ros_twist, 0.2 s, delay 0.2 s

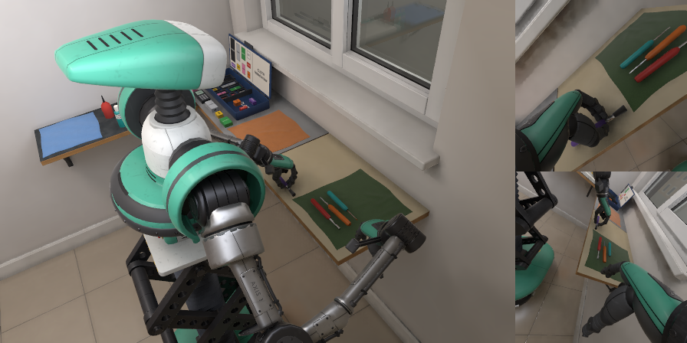R 364 -291 113, 1 0 -100, 27 96 1, 96, tips 15 -12 123, 23 106 124, 6 106 125, -10 40 66, -21 39 60. L 366 147 15, 0 1 -100, -100 3 0, 10, tips 16 -37 123, 23 -60 124, 6 -62 124, -10 -40 59, -21 -40 53. Base. Camera -101 -771 956, 29 71 -65, 88 -45 -10

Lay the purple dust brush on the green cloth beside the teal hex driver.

right_twist: {linear: {x: 0.000, y: 0.000, z: 0.000}, angular: {x: 0.00, y: 0.00, z: 0.00}}
right_gripper: {position: 0.096}
right_thumb: {thumb_x: 0.000, thumb_y: 0.000, thumb_z: 0.000}
right_index: {index_x: 0.000, index_y: 0.000, index_z: 0.000}
right_middle: {middle_x: 0.000, middle_y: 0.000, middle_z: 0.000}
right_ring: {ring_x: 0.000, ring_y: 0.000, ring_z: 0.000}
right_little: {little_x: 0.000, little_y: 0.000, little_z: 0.000}
left_twist: {linear: {x: 0.015, y: -0.013, z: 0.074}, angular: {x: 0.00, y: 0.00, z: 0.00}}
left_gripper: {position: 0.000}
left_thumb: {thumb_x: 0.000, thumb_y: 0.000, thumb_z: 0.000}
left_index: {index_x: 0.000, index_y: 0.000, index_z: 0.000}
left_middle: {middle_x: 0.000, middle_y: 0.000, middle_z: 0.000}
left_ring: {ring_x: 0.000, ring_y: 0.000, ring_z: 0.000}
left_little: {little_x: 0.000, little_y: 0.000, little_z: 0.000}
cmd_vel: {linear: {x: 0.000, y: 0.000}, angular: {z: 0.00}}
